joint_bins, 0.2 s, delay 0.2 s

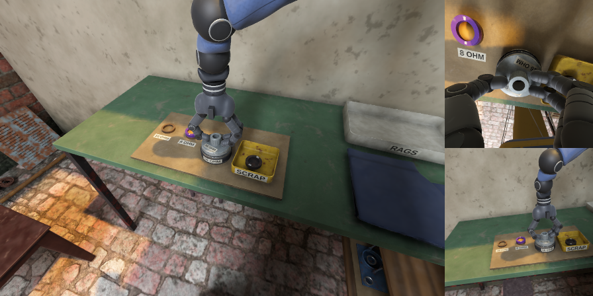R joints 132 16 -120 122 -55 25 -66, 592 13 71, -1 0 -100, -19 -98 0, 38, tips 0 -31 159, 15 30 161, -15 30 160. Torso joints 494. Camera 137 -4 492, 71 -1 -71, -1 -100 0

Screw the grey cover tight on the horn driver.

132 126 122 129 137 129 54 65 128 128 128 128 128 128 128 128 128 129
